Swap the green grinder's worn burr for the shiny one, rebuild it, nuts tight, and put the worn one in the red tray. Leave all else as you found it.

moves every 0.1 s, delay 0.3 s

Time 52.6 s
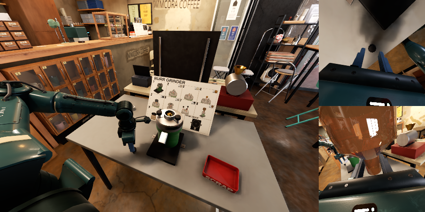C535 R627566310439500579579500561042e632546199 L467619335500600500517500401039e399542314 E529535

L504460502500542501500e501489500
L504459502500544501500e503486501
L505459503499544501500
L507462504499544500500
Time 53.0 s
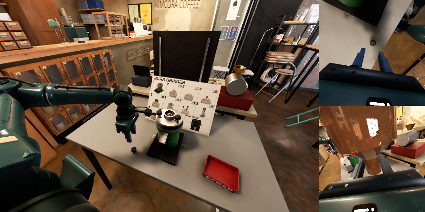C535 R627566310439500579579500561042e631546199 L469602336500600500473500404039e398539313 E529535

L509466505500544500500
L513471507500544501500
L518476509500544501500
L524483512500544500500e524485515
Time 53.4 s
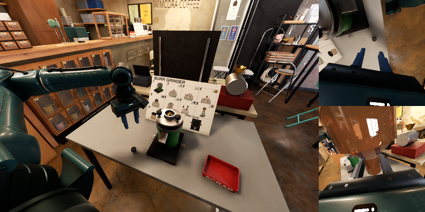C535 R627566310439500579579500561042e632546199 L471584337500600500418500442039e399534314 E529535

L528489514499544500500e527485516
L532494516500544500500e531488517
L535498517500543500500e533493517
L534500517500541500500e534495516
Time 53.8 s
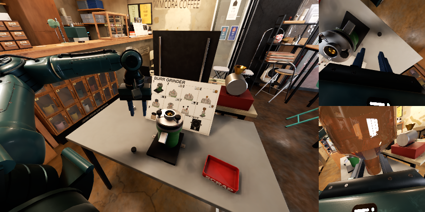C535 R627566310439500579579500561042e632546199 L480575342500600500400500506039e407528319 E529535

L531502515500537500500e530498513
L522508511500526499500e521502509
L513514506500515499500
L505516503501507499500
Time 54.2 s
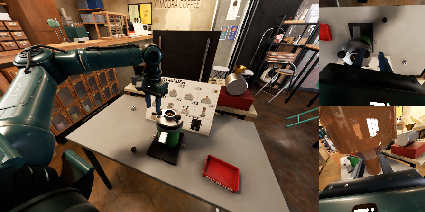C535 R627566310439500579579500561042e631546199 L495573349499600500423500564039e422524327 E529535

L501515501
L500509500500500500500
L499503500500500500476
L499499500500500500500
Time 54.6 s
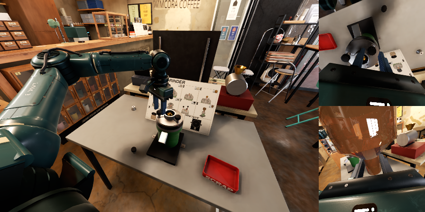C535 R627566310439500579579500561042e632546199 L500579352500600500438500579039e428526330 E529535

hold
hold
hold
hold
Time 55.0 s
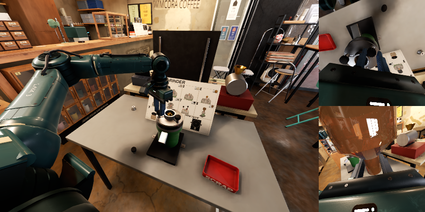C535 R627566310439500579579500561042e632546199 L500581352500600500438500579026e428527330 E529535

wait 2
L500499501500477500500
L500499501500454500500e500495499
L500499501501445500500
L500499500501445500500e499494498
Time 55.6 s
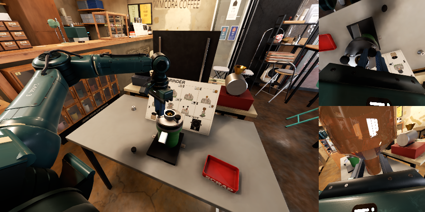C535 R627566310439500579579500561042e631546199 L500581352500600500435500576024e428527330 E529535

L500500500501446500500
L501500500500446500500e502494499
L501500500500445500500
L501500500500445500500
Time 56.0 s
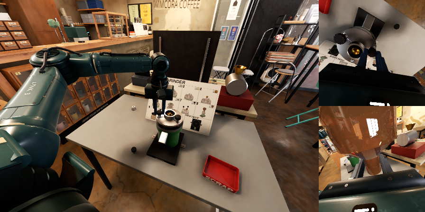C535 R627566310439500579579500561042e632546199 L500581352500600500400500504024e428525330 E529535

L502500500500445500500e502494499
L502500500500446500500
L503500501501446500500
L503500501501445500500e502493498
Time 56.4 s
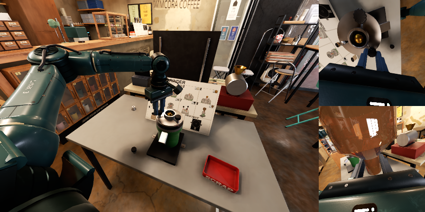C535 R627566310439500579579500561042e632546199 L499581352500600500430500429024e428523329 E529535

L503500501501445499500
L503500502501445499500
L503500502501446499500e502492498
L503500503502446499500
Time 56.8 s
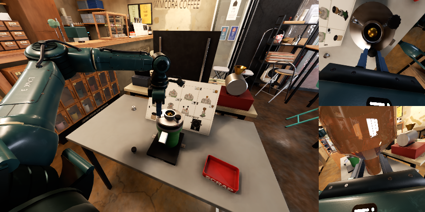C535 R627566310439500579579500561042e632546199 L499580351499600499505500400024e429520329 E529535

L503500503502445499500
L503500503502445500500e502493498
L502500504502445500500
L502500504502445500500e503491497
